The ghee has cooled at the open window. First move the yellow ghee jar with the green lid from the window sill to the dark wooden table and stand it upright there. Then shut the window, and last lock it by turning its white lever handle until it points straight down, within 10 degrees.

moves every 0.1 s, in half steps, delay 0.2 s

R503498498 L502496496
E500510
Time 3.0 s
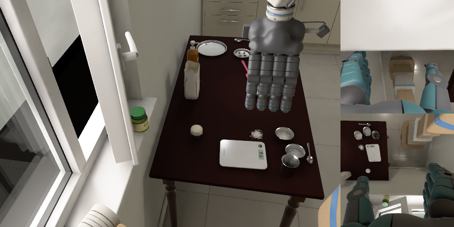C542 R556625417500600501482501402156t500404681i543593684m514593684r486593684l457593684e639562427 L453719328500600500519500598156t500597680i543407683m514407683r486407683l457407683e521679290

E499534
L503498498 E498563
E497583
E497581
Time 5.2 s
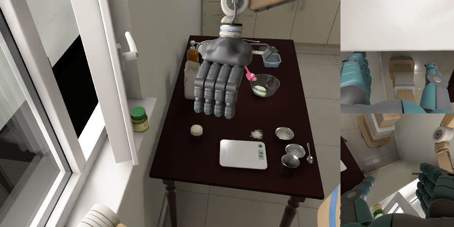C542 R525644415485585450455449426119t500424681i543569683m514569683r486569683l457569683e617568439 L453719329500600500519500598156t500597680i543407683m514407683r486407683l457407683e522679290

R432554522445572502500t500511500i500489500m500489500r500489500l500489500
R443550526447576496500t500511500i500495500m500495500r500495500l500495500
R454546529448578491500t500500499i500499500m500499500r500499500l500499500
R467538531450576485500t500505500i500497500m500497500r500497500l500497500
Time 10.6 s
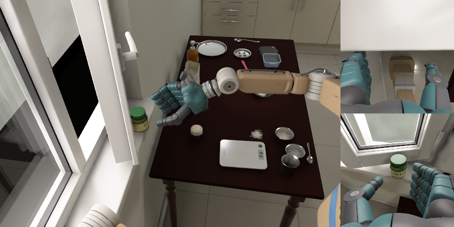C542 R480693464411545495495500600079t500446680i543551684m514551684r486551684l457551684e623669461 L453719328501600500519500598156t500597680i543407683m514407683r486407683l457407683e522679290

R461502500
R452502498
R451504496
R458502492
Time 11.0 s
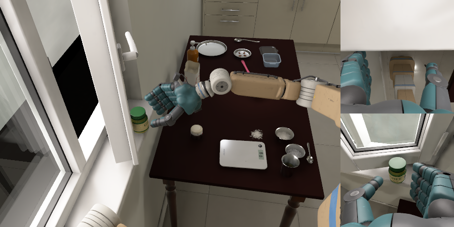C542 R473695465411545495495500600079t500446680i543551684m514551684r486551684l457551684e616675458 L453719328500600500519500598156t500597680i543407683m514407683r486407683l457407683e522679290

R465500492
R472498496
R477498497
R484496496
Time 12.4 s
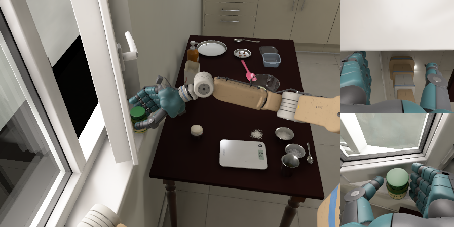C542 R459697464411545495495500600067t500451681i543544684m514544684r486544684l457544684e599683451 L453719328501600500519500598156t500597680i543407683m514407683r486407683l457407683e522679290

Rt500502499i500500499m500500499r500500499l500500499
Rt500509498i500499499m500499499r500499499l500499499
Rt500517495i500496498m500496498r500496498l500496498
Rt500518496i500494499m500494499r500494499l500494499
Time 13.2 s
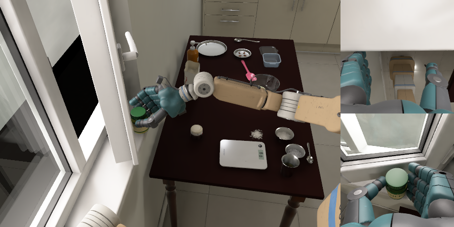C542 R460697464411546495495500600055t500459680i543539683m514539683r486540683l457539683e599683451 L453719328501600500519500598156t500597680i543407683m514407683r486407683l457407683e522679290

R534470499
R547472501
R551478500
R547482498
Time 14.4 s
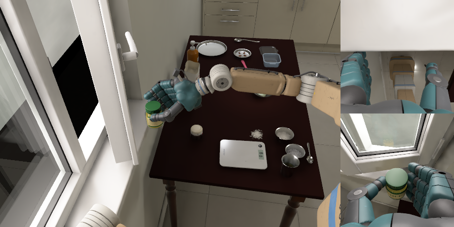C542 R474690464411545495495500600055t500458680i543539684m514539684r486539684l457539684e616672460 L453719328501600500519500598156t500597680i543407683m514407683r486407683l457407683e522679290

R527514503502506499500
R541534506502512499500
R548554511500518500500
R548576518498524501500
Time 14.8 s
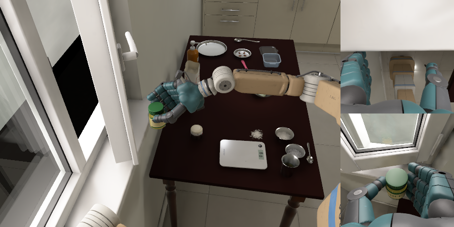C542 R478693465411546498498500600055t500458680i543539684m514539684r486539684l457539684e619671460 L453719329501600500519500598156t500597680i543407683m514407683r486407683l457407683e522679290

R542592524500528500500
R532602527501532502500
R523606531501534502500
R518612531500536500500
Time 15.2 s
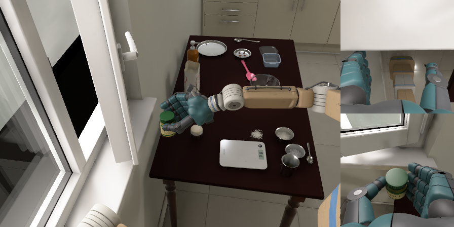C542 R487711470412546514516500599055t500458680i543539684m514539684r486539684l457539684e628679455 L453719328501600500519500598156t500597680i543407683m514407683r486407683l457407683e522679290

R514610529500536500500
R513612527500536500500
R512610525500536500500
R512612521500534500500
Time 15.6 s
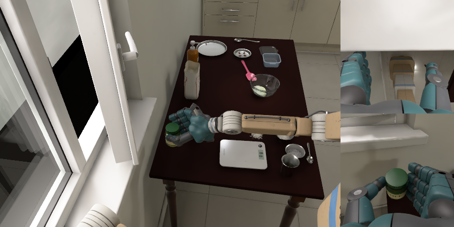C542 R490737478418545536541500591055t500458680i543539684m514539684r486539684l457539684e627699439 L453719328500600500519500598156t500597680i543407683m514407683r486407683l457407683e522679290

R512612516500530500500
R509602507502522499500
R507590500502516499500
R505568497500510500500
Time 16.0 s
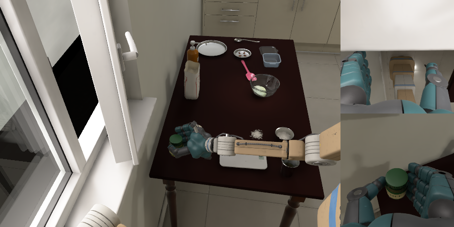C542 R493765483429545554561500579055t500458680i543539684m514539684r486539684l457539684e617712421 L453719328500600500519500598156t500597680i543407683m514407683r486407683l457407683e522679290

R505550497
R502530496
R501518497
R501508497
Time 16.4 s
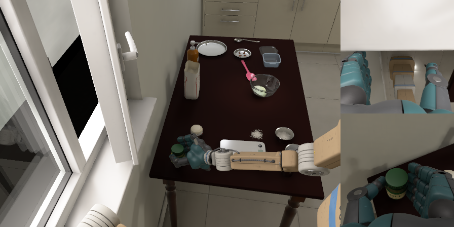C542 R494777483431545557564500577055t500458680i543539684m514539684r486539684l457539684e612714417 L453719328501600500519500598156t500597680i543407683m514407683r486407683l457407683e522679290

R503502498
hold
R501494497
hold
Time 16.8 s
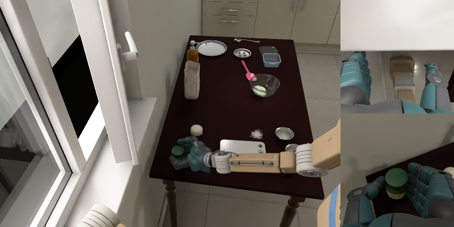C542 R494779482432546557564500577055t500458680i543539684m514539684r486539684l457539684e610714416 L453719328501600500519500598156t500597680i543407683m514407683r486407683l457407683e522679290

hold
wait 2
R503496498t500510498i500495499m500495499r500495499l500495499
Rt500501500i500501500m500501500r500501500l500501500
Rt500499500
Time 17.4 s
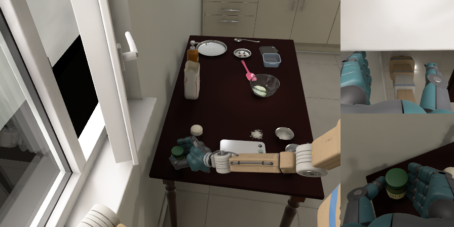C542 R493779482432546557564500577055t500458680i543539684m514539684r486539684l457539684e610714416 L453719328501600500519500598156t500597680i543407683m514407683r486407683l457407683e522679290

Rt500499500i500502500m500502500r500502500l500502500
Rt500499500i500502500m500502500r500502500l500502500
Rt500498500i500503500m500503500r500503500l500503500
Rt500493500i500506500m500506500r500507500l500506500
Rt500492500r500506500
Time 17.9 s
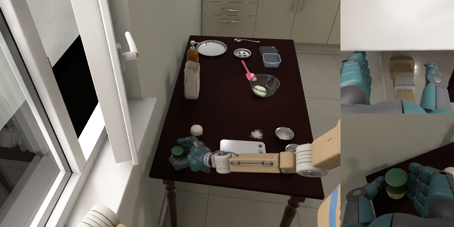C542 R493779482432546557564500577060t500456680i543542684m514542684r486542684l457542684e610714416 L453719328501600500519500598156t500597680i543407683m514407683r486407683l457407683e522679290

Rt500495500r500504500
hold
R504492495t500495501i500505500m500505500r500505500l500505500
R508488490t500492501i500508500m500508500r500508500l500508500
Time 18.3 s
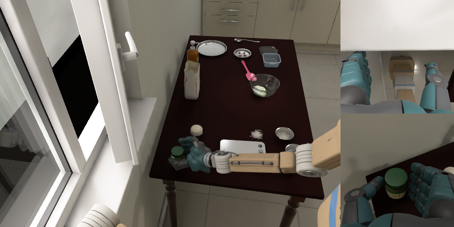C542 R494780482432546557564500577071t500450680i543547684m514547684r486547684l457547684e610714416 L453719329501600500519500598156t500597680i543407683m514407683r486407683l457407683e522679290

R518480483t500493500
R530470476t500495500
R534454471
R534438471502498499500
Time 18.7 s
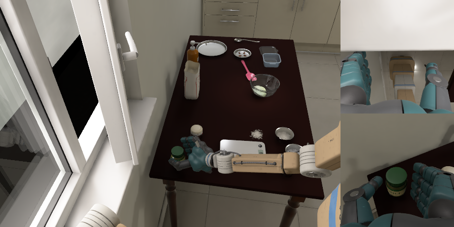C542 R497776479432546557564500577084t500444680i543554684m514554684r486554684l457554684e616715415 L453719328501600500519500598156t500597680i543407683m514407683r486407683l457407683e522679290

R524418474502494496500
R511400480503488494500
R497386483506480490500t500505500i500494500m500494500r500494500l500494500
R485376486510472485500t500511500i500489500m500489500r500489500l500489500
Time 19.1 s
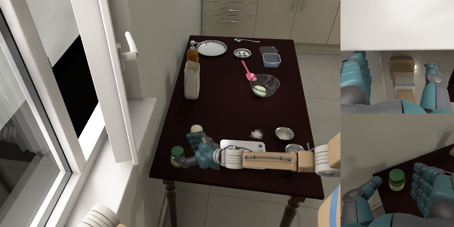C542 R502760474431547555561497579086t500443681i543554684m514554684r486554684l457554684e628714417 L453719328501600500519500598156t500597680i543407683m514407683r486407683l457407683e521679290

R477370484516464479500t500512500i500488500m500488500r500488500l500488500
R473368481523458475500t500512500i500488500m500488500r500488500l500488500
R473370481526454473500t500502500i500499500m500499500r500499500l500499500
R474370480529452471500t500506499i500497499m500497499r500497499l500497499
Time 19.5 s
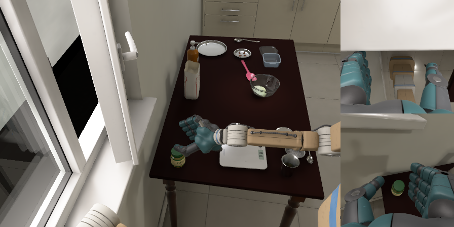C542 R498734471426552543539481590064t500452681i543542684m514542684r486542684l457542684e630703434 L453719329501600500519500598156t500597680i543407683m514407683r486407683l457407683e521679290

R476368479536450470500t500502500i500497500m500497500r500497500l500497500
R479368480537450469500t500505500i500495500m500495500r500495500l500495500
R484366481538450471500t500505500i500496500m500496500r500496500l500496500
R490364483539452472500t500507499
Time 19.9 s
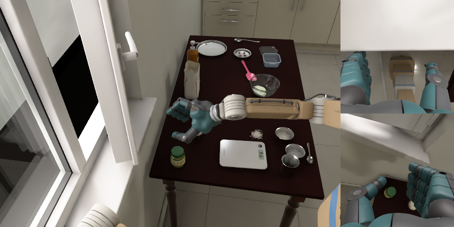C542 R493708467426560531500454589057t500456680i543539683m514539683r486539683l457539683e624682454 L453719328501600500519500598156t500597680i543407683m514407683r486407683l457407683e522679290

R494364482539454475500t500513497i500495499m500495499r500495499l500495499
R496362481537456476500t500502500i500499500m500499500r500499500l500499500
R499364482535456480500
R502366480529458483500t500496501
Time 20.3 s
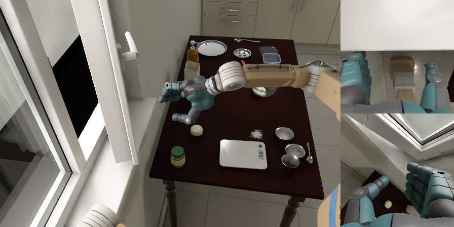C542 R491681463429566524462435566044t500464679i543535683m514535683r486535683l457535683e617656466 L453719328501600500519500598156t500597680i543407683m514407683r486407683l457407683e522679290

R504366479527460487500
R506366478524462493500i500501500m500501500r500501500l500501500
R505370476520464498500
R506372475517464502500
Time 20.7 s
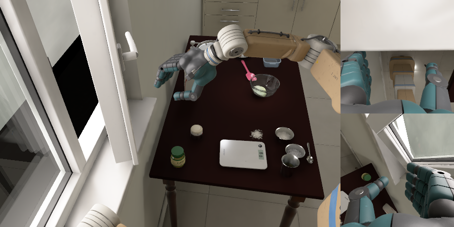C542 R491653459430570516439430536048t500461680i543536683m514536683r486536683l457536683e612635469 L453719328501600500519500598156t500597680i543407683m514407683r486407683l457407683e522679290

R503374473514462508500
R499374470511462515500
R492376467508460521500
R483378463506460526500
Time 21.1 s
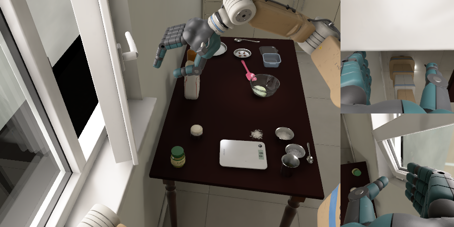C542 R491630454426567506434426513049t500461680i543536683m514536683r486536683l457536683e611626468 L453719328501600500519500598156t500597680i543407683m514407683r486407683l457407683e522679290

R476390463501464530500
R473404465499468531500
R477428472498476529500
R483450480497484523500
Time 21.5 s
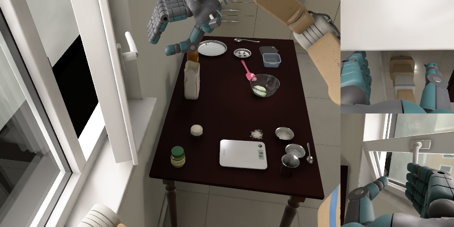C542 R486603445415550484450414492049t500461680i543536683m514536683r486536683l457536683e605622468 L453719328501600500519500598156t500597680i543407683m514407683r486407683l457407683e522679290

R493470488496490514500
hold
R502496496
hold
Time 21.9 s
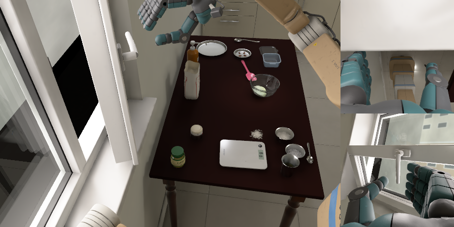C542 R483596443412541475460409489049t500461680i543536683m514536683r486536683l457536683e603623467 L453719328501600500519500598156t500597680i543407683m514407683r486407683l457407683e522679290

hold
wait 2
R505498497
R505500497
hold
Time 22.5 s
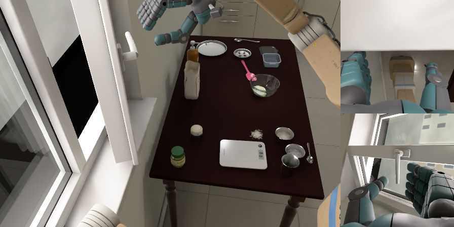C542 R482596443412541475461409490049t500461680i543536683m514536683r486536683l457536683e603623467 L453719328501600500519500598156t500597680i543407683m514407683r486407683l457407683e522679290

hold
hold
R501498495500500504500t500494500i500506500m500506500r500506500l500506500
R495502491499500510500t500493500i500507500m500507500r500507500l500507500
R487508489497502518500
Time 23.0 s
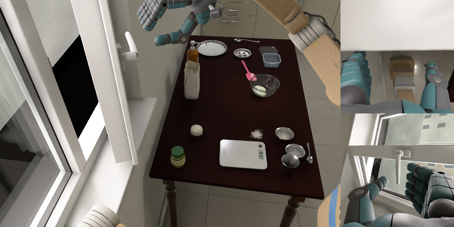C542 R482597443412541476461409490050t500461680i543536683m514536683r486536683l457536683e604623468 L453719328501600500519500598156t500597680i543407683m514407683r486407683l457407683e522679290

R478512485494502525500
R470516480491500528500
R465516476490500531500
R463512476492500530500
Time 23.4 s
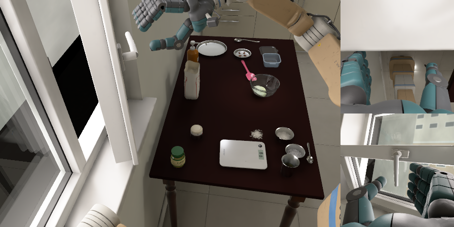C542 R478599440407527475474404493062t500455680i543543683m514543683r486543683l457543683e609625468 L453719328501600500519500598156t500597680i543407683m514407683r486407683l457407683e522679290

R463506473493500527500
R462500471496500521500
R462496474496504514500
R458496476498508508500
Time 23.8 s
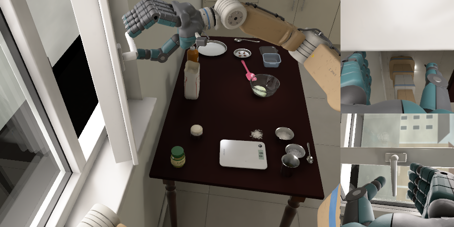C542 R470601436404508474493400498062t500455680i543543683m514543683r486543683l457543683e605636468 L453719329500600500519500598156t500597680i543407683m514407683r486407683l457407683e522679290

R452498477500514504500
R445498481501522502500
R436496482501528502500
R429494486500530500500
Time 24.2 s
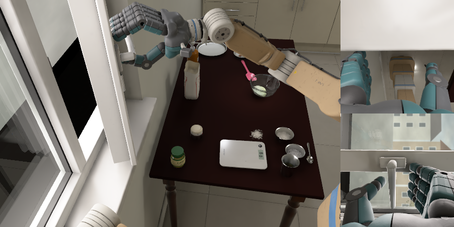C542 R460601432402500479500400500062t500455680i543543683m514543683r486543683l457543683e588652462 L453719329500600500519500598156t500597680i543407683m514407683r486407683l457407683e522679290

R428492489498530501500
R436494489498528501500
R445496493500526500500
R456496496500522500500
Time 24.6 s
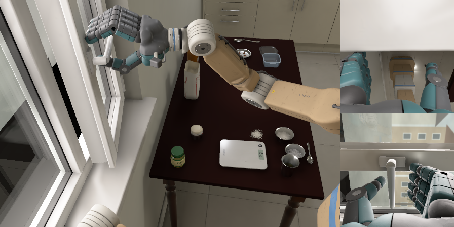C542 R443601429400499501501400500062t500455680i543543683m514543683r486543683l457543683e559664442 L452719328501600500519500598156t500597680i543407683m514407683r486407683l457407683e522679290

R465496495500516500500
R473498497502510499500
R480498498502506499500
R487498498500504500500
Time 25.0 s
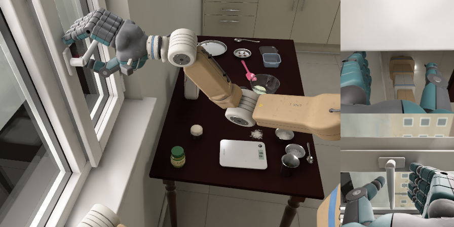C542 R433601428401500515500400500062t500455680i543543683m514543683r486543683l457543683e549665430 L453719328500600500519500598156t500597680i543407683m514407683r486407683l457407683e522679291

R494496497i500501501
hold
hold
hold
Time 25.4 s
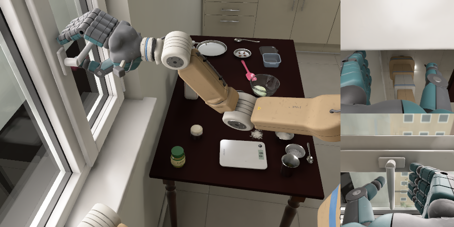C542 R431601429401499517501400500062t500455680i543543683m514543683r486543683l457543683e547665429 L453719328500600500519500598156t500597680i543407683m514407683r486407683l457407683e522679291

Ri500502501
Rt500502500i500498500m500498500r500498500l500498500
R496498498t500508500i500492500m500492500r500492500l500492500
R502500499t500512500i500489500m500489500r500489500l500489500
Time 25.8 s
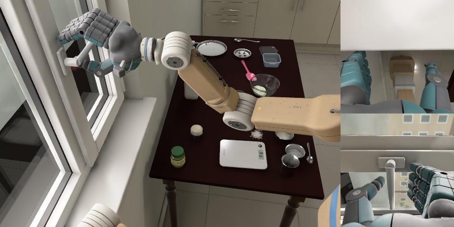C542 R431601429401498516502400500061t500455680i543542683m514542683r486542683l457542683e547666428 L453719329500600500519500598156t500597680i543407683m514407683r486407683l457407683e522679290

R510506501t500512500i500489500m500489500r500489500l500489500
R518508503t500512500i500489500m500489500r500489500l500489500
R529506506t500512500i500489500m500489500r500489500l500489500
R536508507t500501500i500501500m500501500r500501500l500501500
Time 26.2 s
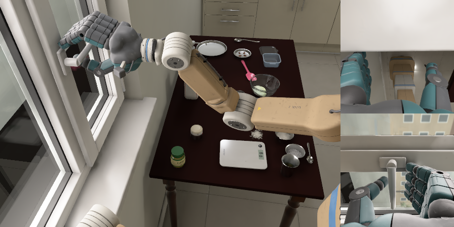C542 R431602429401499517501400500042t500464680i543532683m514532683r486532683l457532683e548666429 L452719328501600500519500598156t500597680i543407683m514407683r486407683l457407683e522679290

R534506506t500505499i500498500m500498500r500498500l500498500 L506494499
R527504503t500505499i500498500m500498500r500498500l500498500
R518502499t500501500i500498500m500498500r500498500l500498500
R511500498t500503501i500495500m500495500r500495500l500495500
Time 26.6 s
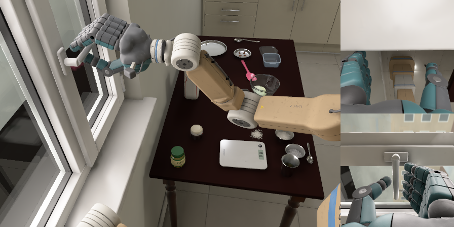C542 R438604431401499517501400500031t500471680i543527683m514527683r486527683l457527683e553668433 L453719329501600500519500598156t500597680i543407683m514407683r486407683l457407683e522679291

Rt500504499i500498499m500498499r500498499l500498499
R505496497t500513496i500495498m500495498r500495498l500495498
Rt500503500i500496500m500496500r500496500l500496500
Rt500502501
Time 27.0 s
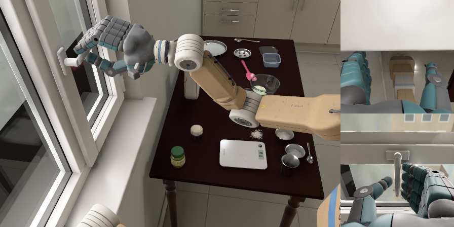C542 R439605431401500517500400500022t500475680i543523683m514523683r486523683l457523683e555669435 L452719328501600500519500598156t500597680i543407683m514407683r486407683l457407683e522679290

Rt500500502i500498501m500498501r500498501l500498501
Rt500502502i500496501m500496501r500496501l500496501
Rt500503500
Rt500499500i500495500m500495500r500501500l500501500
